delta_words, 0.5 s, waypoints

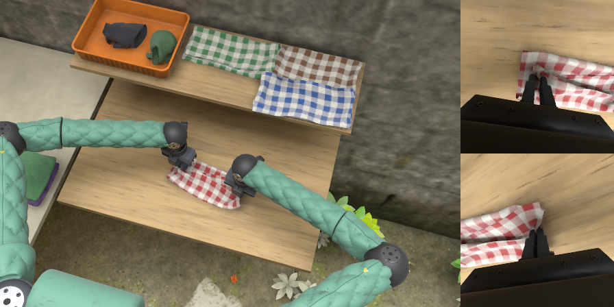R 42 1681 726, -7 100 3, 89 7 -45, 4. L -158 1676 829, 6 100 -2, 89 -7 -45, 10. Base. Camera 1705, 0 89 46, 100 -1 0

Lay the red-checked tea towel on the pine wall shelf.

R right 0 ccw 3 close 2 L left 11 up 26 near 19 ccw 5 close 5 B500500500
